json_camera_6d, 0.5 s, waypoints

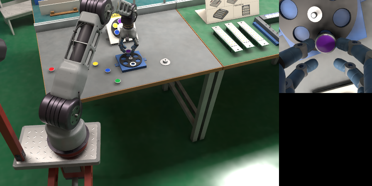R -64 -259 1681, -1 69 72, -100 -2 1, 30, tips 18 -22 147, 18 24 147, -18 21 146, -18 -21 146. Base. Camera 1084, 1 -70 -72
{"arm": {"position": [-0.064, -0.259, 1.681], "rotation": [-0.022, 0.720, -0.693, -1.000, -0.025, 0.006], "gripper": 0.030, "thumb": [0.018, -0.022, 0.147], "index": [0.018, 0.024, 0.147], "middle": [-0.018, 0.021, 0.146], "ring": [-0.018, -0.021, 0.146]}, "base": [0.000, 0.000, 0.000]}

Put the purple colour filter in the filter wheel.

{"arm": {"position": [-0.064, -0.250, 1.691], "rotation": [-0.031, 0.717, -0.697, -0.999, -0.034, 0.011], "gripper": 0.014, "thumb": [0.018, -0.020, 0.147], "index": [0.018, 0.020, 0.146], "middle": [-0.018, 0.020, 0.146], "ring": [-0.018, -0.020, 0.146]}, "base": [-0.001, 0.000, 0.000]}
